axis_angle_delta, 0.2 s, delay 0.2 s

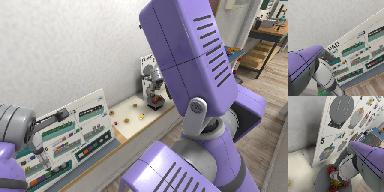R 485 -342 973, 10 4 -99, 40 -92 0, 5, tips 15 34 124, 16 64 125, 7 44 66, -10 42 58. L 391 308 1173, 0 0 -100, -100 0 0, 96, tips 15 12 123, 21 -106 124, 4 -106 125, -13 -107 122. Base. Camera 33 302 1544, 50 -62 -61, -76 -65 3

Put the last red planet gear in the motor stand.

right position: 0.0 0.0 -1.7; rotation: 0.00 -0.92 0.38 0.1; gripper: 0.0; thumb: 0.0 0.4 -0.1; index: 0.1 -0.4 -0.1; middle: 0.0 0.0 0.0; ring: 0.0 0.0 0.0
left position: 0.0 0.0 0.0
base: 0.0 0.0 0.0
